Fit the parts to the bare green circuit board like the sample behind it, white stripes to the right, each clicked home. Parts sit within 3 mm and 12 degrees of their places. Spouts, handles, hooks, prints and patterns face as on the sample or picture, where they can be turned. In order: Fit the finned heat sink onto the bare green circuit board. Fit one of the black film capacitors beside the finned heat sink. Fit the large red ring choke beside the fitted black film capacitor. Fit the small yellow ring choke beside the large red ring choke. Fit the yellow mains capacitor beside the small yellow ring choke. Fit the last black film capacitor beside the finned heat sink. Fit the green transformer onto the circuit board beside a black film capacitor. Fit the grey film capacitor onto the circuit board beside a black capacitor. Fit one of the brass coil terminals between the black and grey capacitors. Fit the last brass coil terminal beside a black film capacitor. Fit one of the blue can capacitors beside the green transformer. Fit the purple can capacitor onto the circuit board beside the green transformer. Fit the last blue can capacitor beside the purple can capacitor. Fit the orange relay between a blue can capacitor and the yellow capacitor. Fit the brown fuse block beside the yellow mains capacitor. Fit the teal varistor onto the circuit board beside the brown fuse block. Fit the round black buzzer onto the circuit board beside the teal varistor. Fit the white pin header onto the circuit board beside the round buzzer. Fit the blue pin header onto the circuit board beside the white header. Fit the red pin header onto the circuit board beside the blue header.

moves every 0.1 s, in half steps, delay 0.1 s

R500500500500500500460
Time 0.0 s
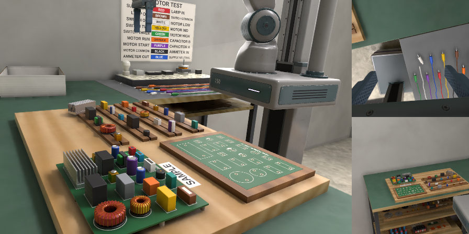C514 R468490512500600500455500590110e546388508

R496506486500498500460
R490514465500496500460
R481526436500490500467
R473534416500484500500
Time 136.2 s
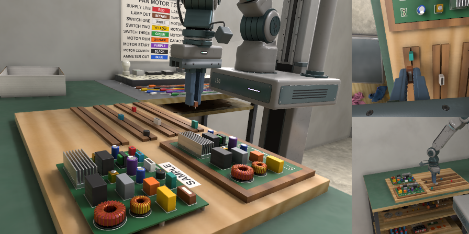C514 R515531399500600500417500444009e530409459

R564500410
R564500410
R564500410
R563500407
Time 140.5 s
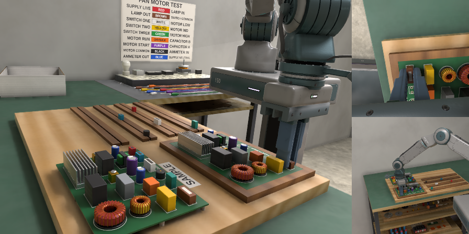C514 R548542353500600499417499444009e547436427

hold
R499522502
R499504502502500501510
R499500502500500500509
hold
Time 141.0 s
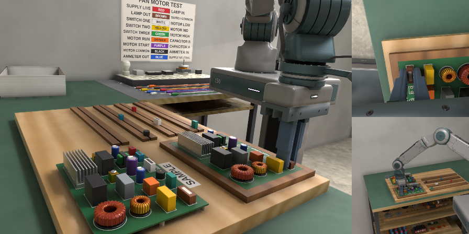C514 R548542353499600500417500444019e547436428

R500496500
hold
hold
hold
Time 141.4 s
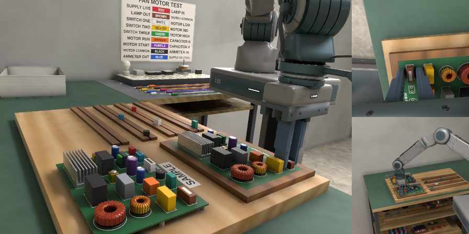C514 R548542353500600500417499444018e547435428

R500476500
R499454502
R496444507
R489454516
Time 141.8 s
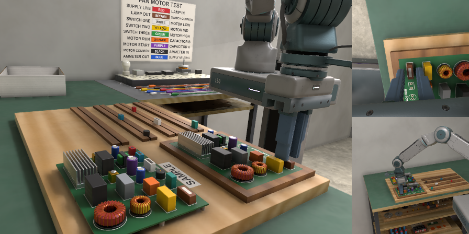C514 R547536353499600499417499444018e547431430

R471468539
R452482565
R436492586
R432498593
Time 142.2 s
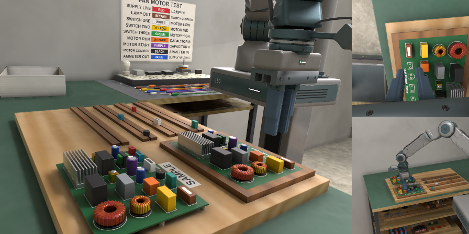C514 R540530363499600499418499443018e542422439

R430500596
R432500597503500499500
R431500594
R433504591
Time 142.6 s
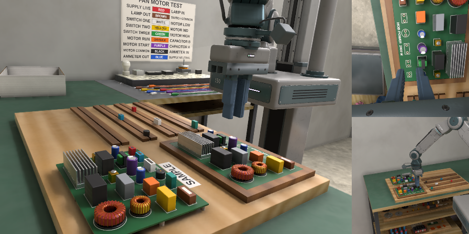C514 R526530383500600500418500443018e535413451

R442508580
R454514566
R469522542
R482524524
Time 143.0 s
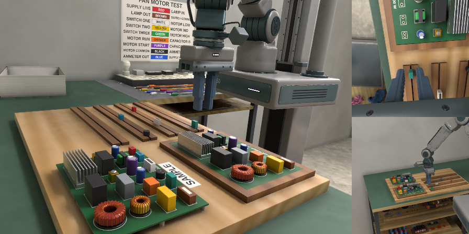C514 R515532398500600500418500443018e530410458

R492518510
hold
hold
hold
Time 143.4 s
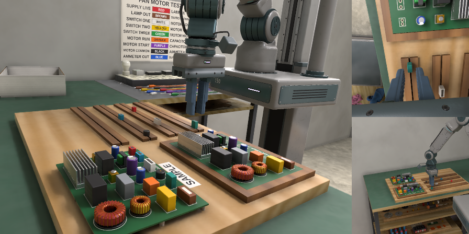C514 R513535400500600500418500443018e529411458

R500518500500502500500
R501536503
R501542503
R499532502
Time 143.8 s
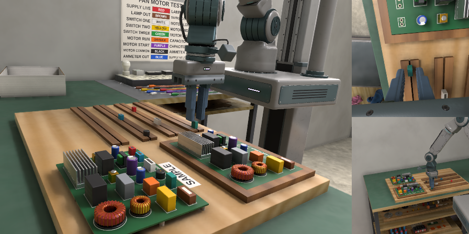C514 R513541400500600500417500444018e528414455

R500518500
hold
hold
R500498500500500500482
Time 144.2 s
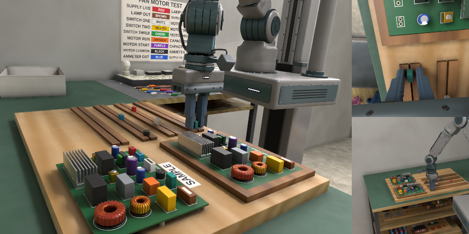C514 R514543400500600500417500444018e527416454

hold
R500500500
hold
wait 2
R500476500
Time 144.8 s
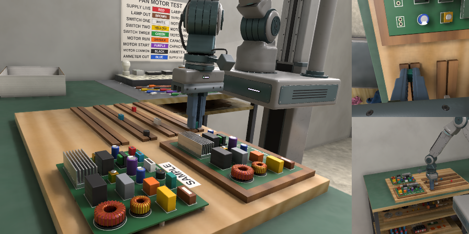C514 R513543400500600500417500444007e527416454

R505452496
R516440479
R530448459
R549466433
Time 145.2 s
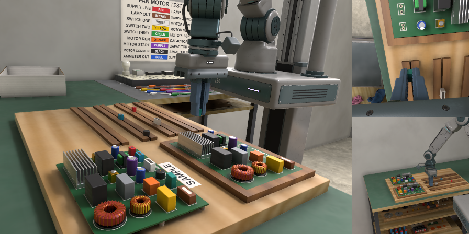C514 R516533396500600500417500444007e531411456

R560484417
R567496409
R567502409
R564502414
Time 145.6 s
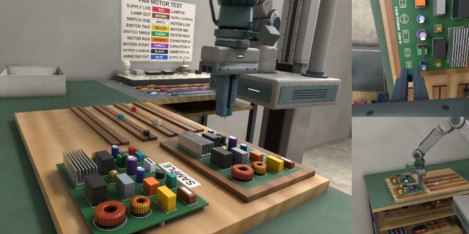C514 R530531378500600501417500444007e537416446

R558504420
R548506431
R539512446
R527514465
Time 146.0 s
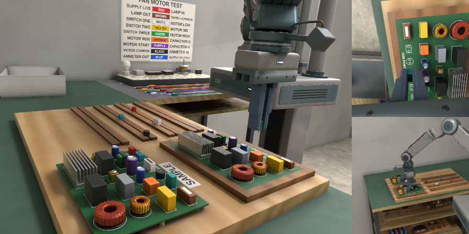C514 R540532364500600501417500444007e542424437

R516516479
hold
R502504497
hold
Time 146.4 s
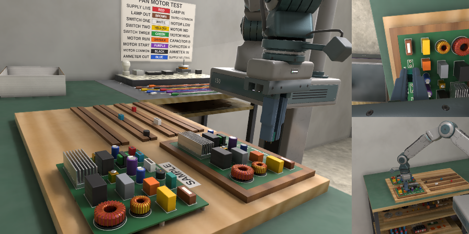C514 R542534361500600500417500444007e544427434

hold
R500510500
R501522498
R502528497498500499500
R502524497
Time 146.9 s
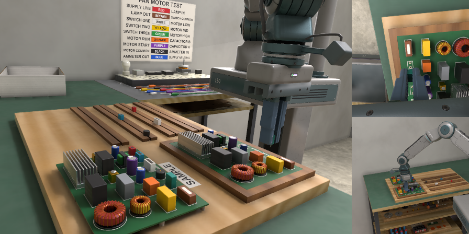C514 R543537360500600500417500444007e543429433

R500520500
R500518500
R500514500
R500510500
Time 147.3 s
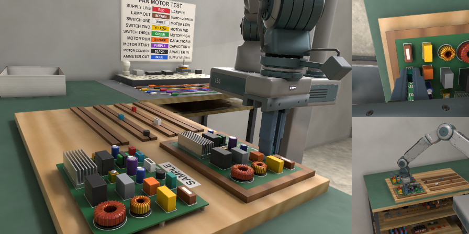C514 R543541360500600500417500444007e543431432

R500506500
hold
hold
R500514500
R500524500
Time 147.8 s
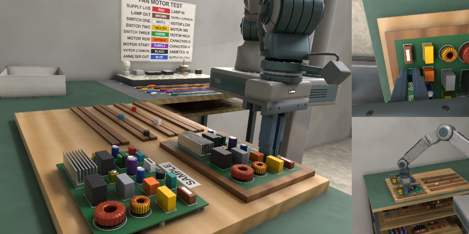C514 R543542360500600500417500444007e543431431

R501532498
R501540498
R501542498
hold
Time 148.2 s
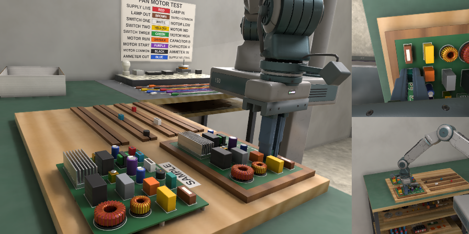C514 R543542360500600499417500444007e543432431

hold
R499522497
R501504498500500500510
R501500498500500500509
hold
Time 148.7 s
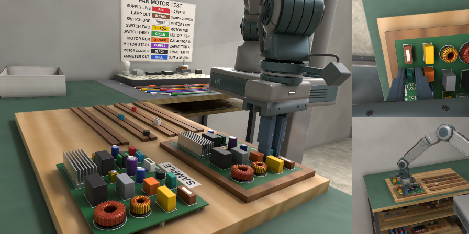C514 R543543360500600500417500444016e543431431

R499496502
hold
hold
R500500500
hold
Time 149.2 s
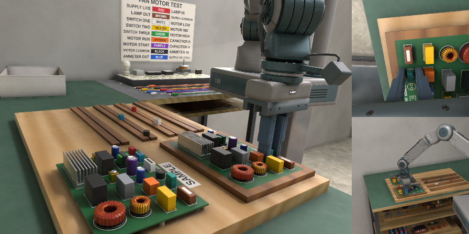C514 R543542360500600500417500444016e543431431

hold
R500478500
R500458500
R496448503
R491454504
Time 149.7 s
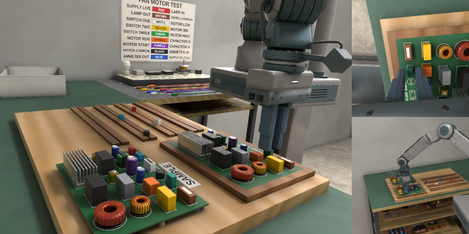C514 R543535360500600499417500444016e543427434

R470466513
R443478523
R419490535
R406496537500500500507
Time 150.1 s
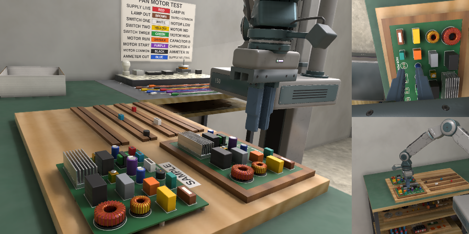C514 R532530364500600499417500444016e539424439

R404500540
R401500541
R401500541
R402500539
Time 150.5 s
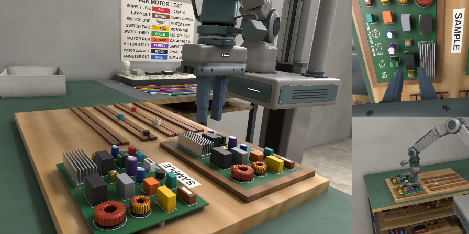C514 R512530373500600499417500444023e529423445

R405502539
R411504537
R422510532
R438516525
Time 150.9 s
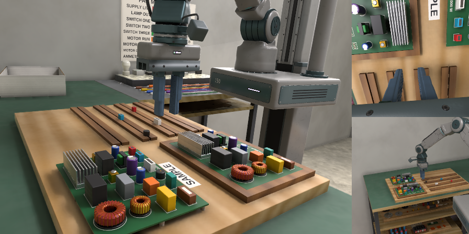C514 R494531380500600499417500444023e520425450

R459522516
R478524511
hold
R499504502
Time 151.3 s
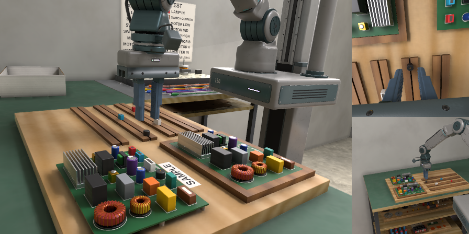C514 R488535383500600499417500444023e517428451

hold
hold
R500518500
R500536500501498498500
R500542500
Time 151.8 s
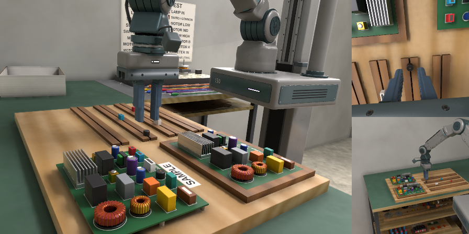C514 R488537383500600499417500444023e516430450

R500532500500500500500
R502518501
hold
hold
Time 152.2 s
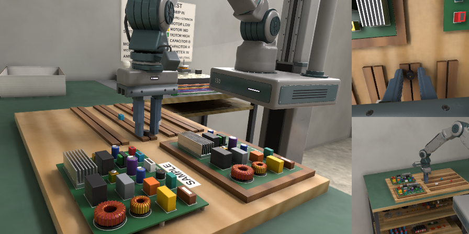C514 R488543383500600500417500444023e516433449

R499498502500500500477
hold
hold
R500500500
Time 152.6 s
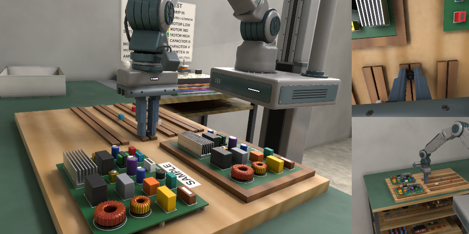C514 R488543383500600500417500444012e515432449

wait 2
R500480500
R504458500
R519442495
R539446487
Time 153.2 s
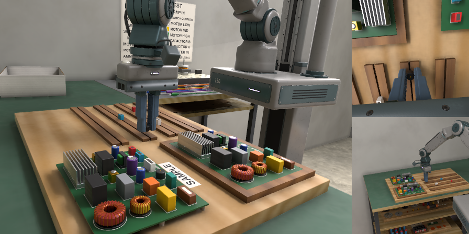C514 R488538383500600500417500444012e517428450

R566462477
R585480472
R598494468
R599498466
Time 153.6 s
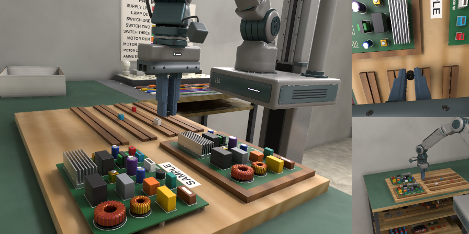C514 R503531378500600500417500444012e526423448

R599500466
R598500468
R592502471
R581504474
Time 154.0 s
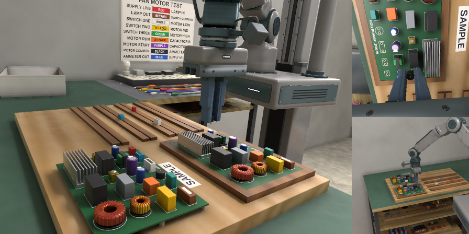C514 R523531371500600500417500444012e535422442

R566508477500500500500
R554512482
R536514488
R522514494
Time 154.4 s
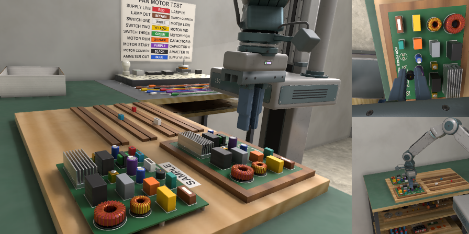C514 R536533366500600500417500444012e541423438

R509508496
hold
R500500500
hold
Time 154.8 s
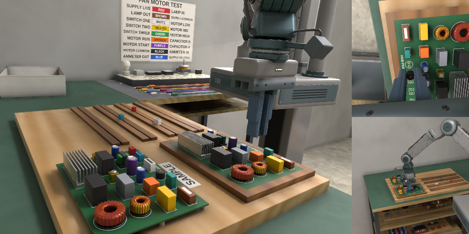C514 R538534366500600500417500444012e541424437

R500502500
R502510501
R504520500
R504526500
R504526497
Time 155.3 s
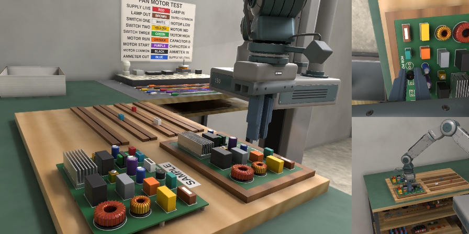C514 R539537366500600500417500444012e541426436

R501522498
R500518500
R500514500499500502500
R500510500
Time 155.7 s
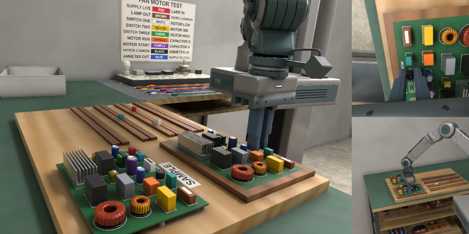C514 R539542365500600500417500444012e541428434

R500506500
hold
hold
R500512500
R500524500
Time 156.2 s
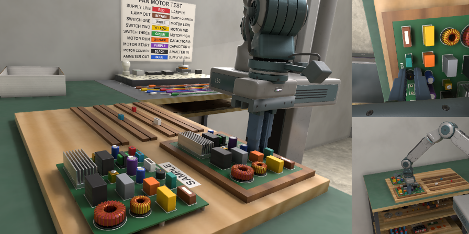C514 R539542365500600500417500444012e541428434

R500534500
R500542500
R500544500
hold
